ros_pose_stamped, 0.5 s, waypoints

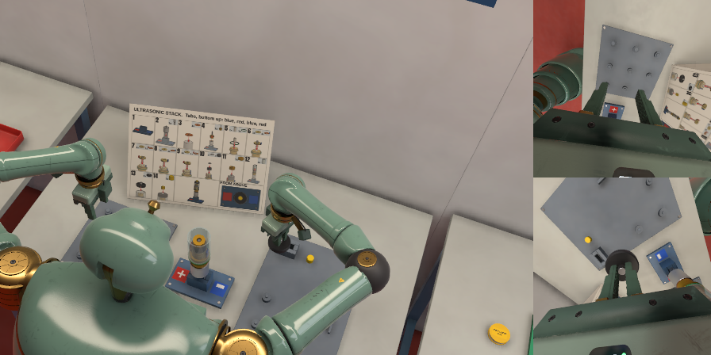R 497 -191 209, 1 0 -100, -92 39 -1, 13. L 403 278 224, 0 0 -100, 100 -2 0, 50. Base. Camera -391 -360 1641, 59 15 -79, 33 -94 7
right_pose: {position: {x: 0.4969, y: -0.1912, z: 0.2095}, orientation: {x: -0.550, y: 0.835, z: -0.003, w: 0.002}}
right_gripper: {position: 0.0130}
left_pose: {position: {x: 0.4027, y: 0.2784, z: 0.2236}, orientation: {x: -0.714, y: -0.700, z: 0.001, w: 0.001}}
left_gripper: {position: 0.0500}
base: {forward: 0.0000, left: 0.0000, turn_left: 0.000}

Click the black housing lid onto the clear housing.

right_pose: {position: {x: 0.4279, y: -0.0513, z: 0.2937}, orientation: {x: -0.550, y: 0.835, z: 0.000, w: 0.002}}
right_gripper: {position: 0.0078}
left_pose: {position: {x: 0.4026, y: 0.2786, z: 0.2235}, orientation: {x: -0.714, y: -0.700, z: 0.000, w: 0.001}}
base: {forward: 0.0002, left: 0.0002, turn_left: -0.001}
